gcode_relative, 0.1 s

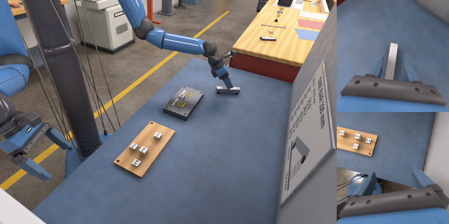R 504 -322 150, 44 27 -86, 59 -80 5, 94. L 606 510 64, 46 39 -80, 65 -76 0, 50. Base. Camera 937 -380 614, -48 59 -65, 75 66 4

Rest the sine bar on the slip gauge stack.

T2 G91 G1 X0.9 Y1.0 Z-8.1
